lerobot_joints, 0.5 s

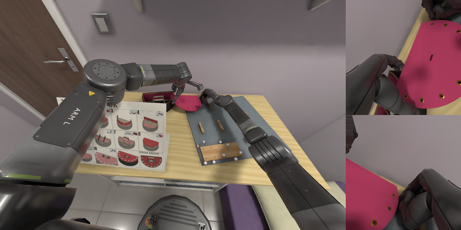R joints 65 10 -48 36 92 -22 -29, 763 -68 15, 32 48 -81, 86 21 47, 0, tips 21 44 80, 17 48 125, 6 44 75, -10 40 66, -22 39 60. L joints 104 6 -118 54 79 -61 40, 675 89 82, -9 34 -94, -98 15 15, 92, tips 15 8 124, 24 -97 125, 7 -101 125, -10 -40 66, -22 -39 60. Torso joints 232. Base. Head 9 42. Camera 125 13 538, 66 12 -74, 16 -99 -2
{"right_j1.pos": 64.7, "right_j2.pos": 10.4, "right_j3.pos": -48.3, "right_j4.pos": 35.5, "right_j5.pos": 91.7, "right_j6.pos": -22.1, "right_j7.pos": -29.3, "right_grip.pos": 0, "right_thumb_x.pos": 21.4, "right_thumb_y.pos": 43.9, "right_thumb_z.pos": 80.4, "right_index_x.pos": 17.1, "right_index_y.pos": 48.1, "right_index_z.pos": 124.6, "right_middle_x.pos": 5.8, "right_middle_y.pos": 43.7, "right_middle_z.pos": 74.7, "right_ring_x.pos": -10.0, "right_ring_y.pos": 40.2, "right_ring_z.pos": 66.3, "right_little_x.pos": -22.2, "right_little_y.pos": 39.0, "right_little_z.pos": 59.7, "left_j1.pos": 103.6, "left_j2.pos": 5.8, "left_j3.pos": -117.7, "left_j4.pos": 54.0, "left_j5.pos": 79.4, "left_j6.pos": -61.2, "left_j7.pos": 39.9, "left_grip.pos": 96, "left_thumb_x.pos": 15.0, "left_thumb_y.pos": 7.8, "left_thumb_z.pos": 124.0, "left_index_x.pos": 24.0, "left_index_y.pos": -96.8, "left_index_z.pos": 125.1, "left_middle_x.pos": 6.7, "left_middle_y.pos": -101.1, "left_middle_z.pos": 124.9, "left_ring_x.pos": -9.5, "left_ring_y.pos": -40.0, "left_ring_z.pos": 65.8, "left_little_x.pos": -21.6, "left_little_y.pos": -38.6, "left_little_z.pos": 59.7, "t1.pos": 232.2, "forward.pos": 0.0, "left.pos": 0.0, "turn_left.pos": 0.0, "pan.pos": 9.3, "tilt.pos": 42.4}

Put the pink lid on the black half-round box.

{"right_j1.pos": 64.5, "right_j2.pos": 10.6, "right_j3.pos": -49.0, "right_j4.pos": 36.3, "right_j5.pos": 90.9, "right_j6.pos": -21.8, "right_j7.pos": -27.8, "right_grip.pos": 0, "right_thumb_x.pos": 22.1, "right_thumb_y.pos": 44.5, "right_thumb_z.pos": 81.3, "right_index_x.pos": 16.8, "right_index_y.pos": 48.8, "right_index_z.pos": 124.4, "right_middle_x.pos": 5.8, "right_middle_y.pos": 43.7, "right_middle_z.pos": 74.6, "right_ring_x.pos": -10.0, "right_ring_y.pos": 40.2, "right_ring_z.pos": 66.2, "right_little_x.pos": -22.1, "right_little_y.pos": 39.0, "right_little_z.pos": 59.6, "left_j1.pos": 103.6, "left_j2.pos": 5.8, "left_j3.pos": -117.7, "left_j4.pos": 54.0, "left_j5.pos": 79.4, "left_j6.pos": -61.2, "left_j7.pos": 39.9, "left_grip.pos": 85, "left_thumb_x.pos": 14.8, "left_thumb_y.pos": 4.9, "left_thumb_z.pos": 124.0, "left_index_x.pos": 23.8, "left_index_y.pos": -93.3, "left_index_z.pos": 125.0, "left_middle_x.pos": 6.6, "left_middle_y.pos": -89.6, "left_middle_z.pos": 124.9, "left_ring_x.pos": -9.5, "left_ring_y.pos": -40.0, "left_ring_z.pos": 65.4, "left_little_x.pos": -21.5, "left_little_y.pos": -38.6, "left_little_z.pos": 59.7, "t1.pos": 232.2, "forward.pos": 0.0, "left.pos": 0.0, "turn_left.pos": 0.0, "pan.pos": 9.2, "tilt.pos": 42.4}
